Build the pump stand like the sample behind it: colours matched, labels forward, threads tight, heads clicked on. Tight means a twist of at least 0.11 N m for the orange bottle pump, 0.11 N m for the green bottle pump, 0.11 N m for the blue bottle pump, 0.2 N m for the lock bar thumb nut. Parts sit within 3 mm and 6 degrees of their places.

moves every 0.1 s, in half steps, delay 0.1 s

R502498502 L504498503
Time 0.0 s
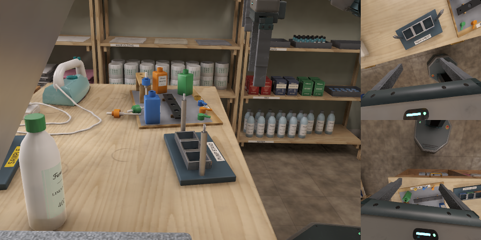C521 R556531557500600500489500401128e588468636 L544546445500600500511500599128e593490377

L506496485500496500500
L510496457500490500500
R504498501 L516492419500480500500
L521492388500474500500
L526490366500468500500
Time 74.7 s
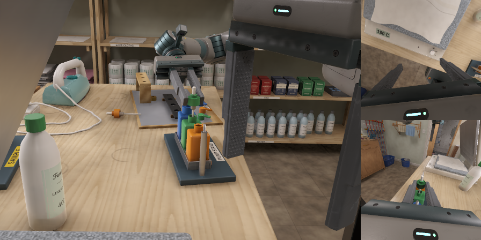C521 R509566450526535410404501473029e534555584 L524542323500600500449500586128e603503307

R502540500
R502532500
R502522502
R502514502
hold
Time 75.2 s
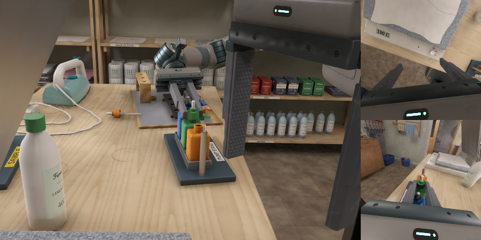C521 R509573450526535410404501473029e536559583 L524542323500600500449500586128e603503307

hold
R502500502500500500510
R502498502500500500509
hold
hold
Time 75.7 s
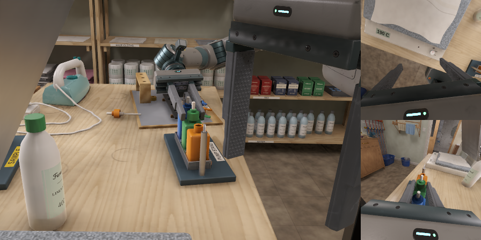C521 R509573450526535410404501473038e536559583 L524542323500600500449500586128e603503307

hold
hold
R502498502516500504500
R504496501535500509500
R504494501560498517500e424380470
R504496501579498524500
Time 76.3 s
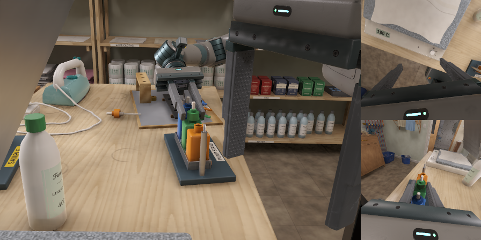C521 R509573450525542413404501473038e533554583 L524542324500600500449500586128e603503307

R502498502592496532500
R499500504595488541500
R499500506582468547500
R499500508565442550500
R499500508544420545500
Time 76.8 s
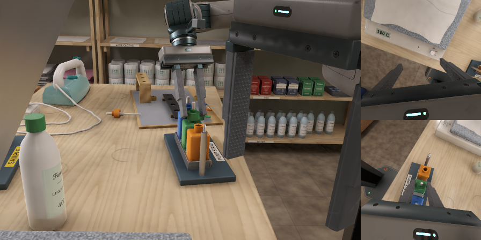C521 R509573450512591460408495461038e512516558 L524543323500600500449500586128e603503307

R501500506529404539500
R501500504518398531500
R502500502512392528500
R502500502509386524500
R504500503507376521500
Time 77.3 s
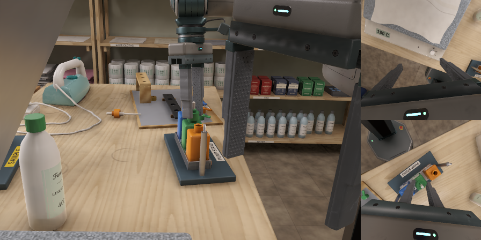C521 R509573450505599484459487410038e510508546 L524542324500600500449500586128e603503307

R504500503507368519500
R504500503508364517500
R502500502508362515500e497486465
R502500502508364513500 Le496500499
R502500502508372511500
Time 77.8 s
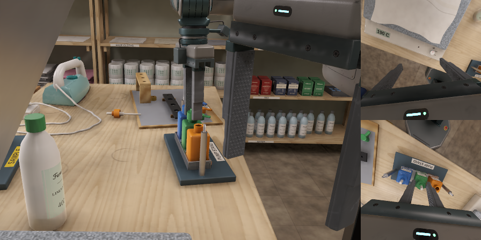C521 R509574451503600493553493416038e509506540 L524542323500600500449500586128e603502307

R502500502509384507500
R502498502507408505500
R502498502506432503500
R502498502502462502500
R502498502
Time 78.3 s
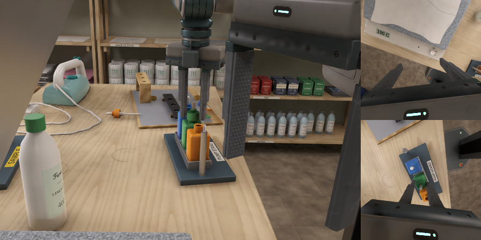C521 R509574451500600500596500472038e509505536 L524542323500600500449500586128e603503307

hold
hold
R502498502500500500500
hold
R502498502500500500485
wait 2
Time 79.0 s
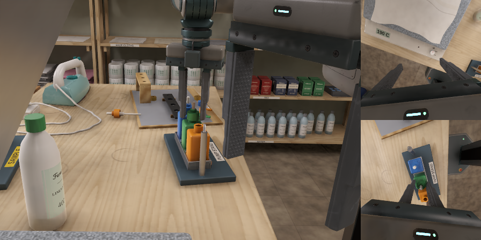C521 R509574451500600500597500476029e509505536 L524542323500600500449500586128e603503307

hold
R502498502500514500500
R502498502500542500500
R504500503500576500490
R504500503500608500500e500492498
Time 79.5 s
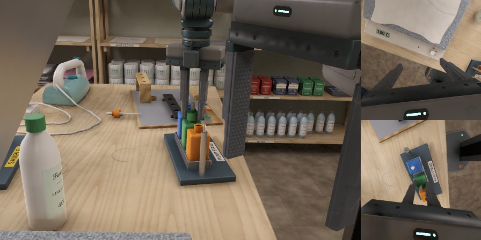C521 R509574450500600500593500464029e509505536 L524542323500600500449500586128e603503307

R504500503500626500500
R504500503500636498500
R504500503500640498500
R504500503500642498500
R504500503500642500500
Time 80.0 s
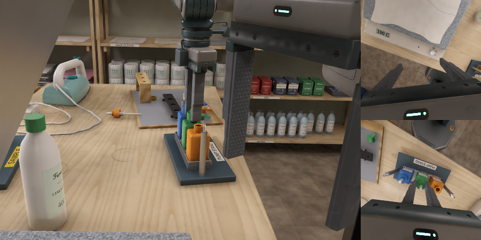C521 R509574451500600500516500401029e509503536 L524542323500600500449500586128e603503307

R504500503500640500500
R504500503500640500500
R504502503498640500500
R504502503498642500500
R504502503500642500500
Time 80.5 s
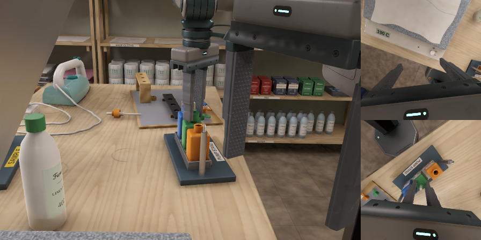C521 R509574451499600500423500436029e509503536 L524542323500600500449500586128e603503307

R502502502500642498500
R502502502500640498500
R502502502500640500500
R504500503500640500500e500490498
R502500500500642500500
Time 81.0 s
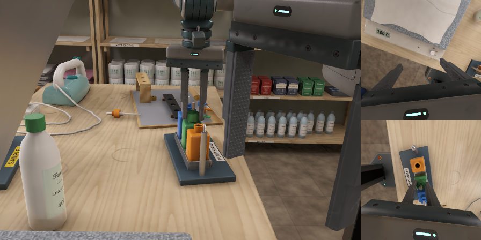C521 R509574451500600500406500534029e509502536 L524542323500600500449500586128e603503307

R502500500500642500500
R502500500500642500500
R502500502500640500500
R502502502500640500500
R502500502500640500500
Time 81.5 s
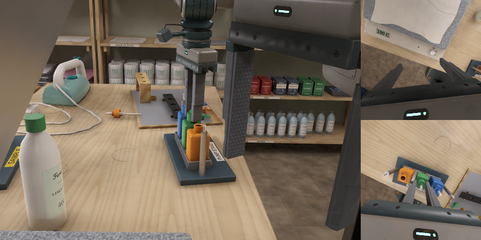C521 R509574451500600500471500596029e509500536 L524542323500600500449500586128e603503307

R502500502500642500500
R502500502500642500500
R502500502500644500500
R502500502500634500500
R502500502500614500500
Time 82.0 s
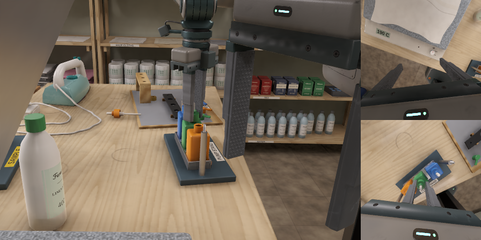C521 R509574450500600500568500573029e509499536 L524542323500600500449500586128e603503307

R502500502500582500500
R502500502500548500500
hold
hold
hold
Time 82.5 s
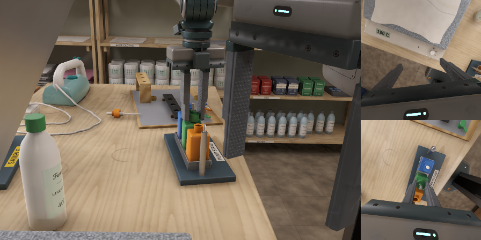C521 R509574450500600500594500534029e510498536 L524542323500600500449500586128e603503307

hold
R502500502500500500510
R502500502500500500509
hold
hold
R504498503500482500500
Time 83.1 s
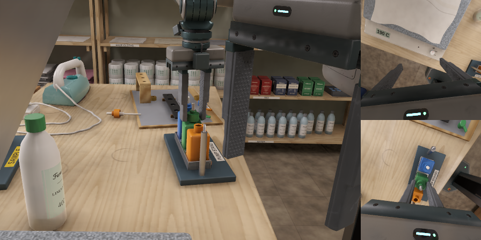C521 R509575450500600500594500534038e510499536 L524542323500600500449500586128e603503307

R504498503500444500500
R502498502500406500500
R502498502500380500500e500502498
R502498502500370500500
R502496502500364500500
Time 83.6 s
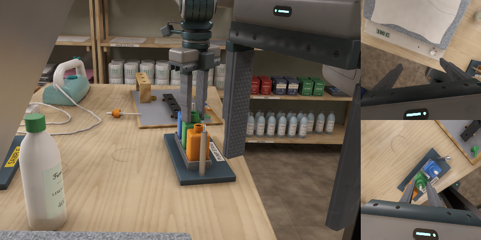C521 R509575451500600500556500583038e510499536 L524542323500600500449500586128e603503307

R502496502500362500500
R502498502498362500500
R504498501498362500500
R502498502498362502500
R502498502500362502500
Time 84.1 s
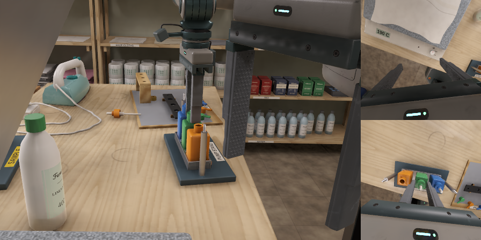C521 R509575451501600500469500595038e509501536 L524542323500600500449500586128e603503307

R502498502500362502500
R502498502500362500500
R502498502500362500500e499504494
R502498502500362500500
R504498503500362500500
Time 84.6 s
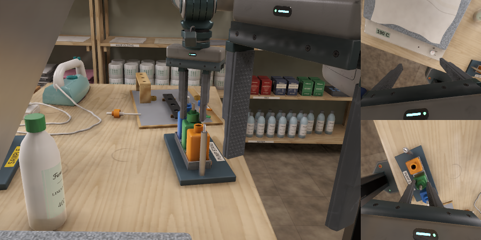C521 R509574451500600500401500513038e509502536 L524542323500600500449500586128e603502307

R504500501500362500500
R504498501500362500500
R502498500500366500500
R502498502500372500500
R502498502500396500497
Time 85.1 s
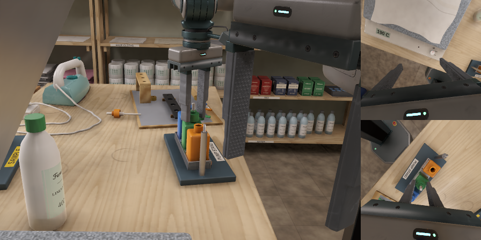C521 R509575450500600500435500424038e509503536 L524542323500600500449500586128e604502307

R501498504500436500500
R502498502500472500486
hold
hold
hold
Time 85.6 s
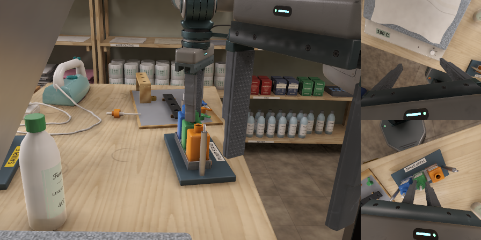C521 R509574450500600500459500409029e509504536 L524542323500600500449500586128e604502307

R502498502500512500492
R502498502500538500500
R502498502500572500500
R504498503500608500500
R504498503500630500500
R504498503500640500500e501492496
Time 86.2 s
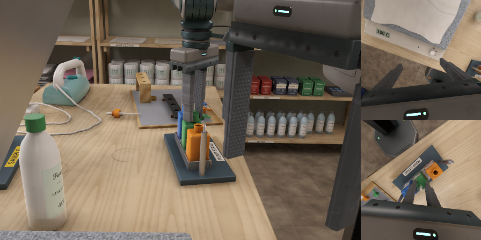C521 R509574450500600500424500435029e509504536 L524542323500600500449500586128e604502307

R504498503500640500500
R504498503500640500500
R504498503500640500500
R502498502500642500500
R502498502500642500500
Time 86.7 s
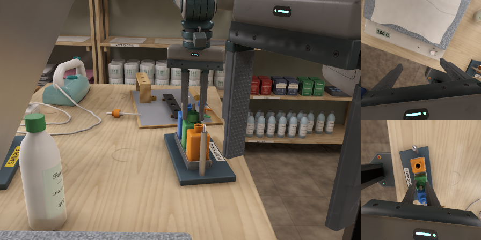C521 R509575450500600500402500522029e509502536 L524542323500600500449500586128e603503307

R502498502500640500500
R504500503500640500500
R504500503500640500500
R504500503500640500500e501492496
R504500503500640498500
